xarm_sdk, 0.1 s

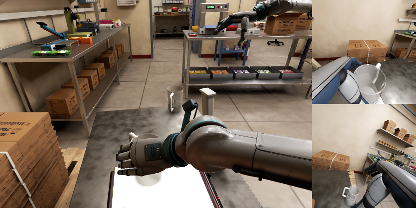R 515 -50 1132, 29 40 -87, 94 8 34, 93, tips 15 -10 122, 21 103 119, 4 105 123, -13 105 119, -28 101 98. L 524 519 919, 42 -49 -76, -76 -65 0, 93, tips 15 19 117, 21 -113 113, 4 -114 118, -12 -114 114, -29 -113 90. Camera 284 800 1265, 52 -71 -48, -82 -58 -2
right.set_servo_cartesian([515.3, -49.9, 1131.5, 158.4, -20.5, 102.9])
right.set_gripper_position(850)
right.move_thumb(14.8, -9.7, 122.0)
right.move_index(21.3, 103.4, 119.1)
right.move_middle(3.9, 105.1, 122.9)
right.move_ring(-12.6, 105.4, 119.5)
right.move_little(-28.4, 101.5, 98.4)
left.set_servo_cartesian([524.0, 518.6, 919.2, -179.8, -40.3, -49.7])
left.set_gripper_position(850)
left.move_thumb(14.8, 19.5, 116.8)
left.move_index(21.1, -113.0, 113.0)
left.move_middle(3.8, -114.4, 117.7)
left.move_ring(-12.4, -114.3, 113.9)
left.move_little(-29.0, -112.8, 90.0)

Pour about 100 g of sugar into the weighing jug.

left.set_servo_cartesian([524.2, 518.7, 919.3, -179.7, -40.3, -49.8])
left.move_thumb(14.9, 19.5, 116.8)
left.move_index(21.2, -112.4, 113.4)
left.move_middle(3.9, -113.7, 118.2)
left.move_ring(-12.3, -114.2, 113.8)
left.move_little(-28.7, -110.7, 92.1)
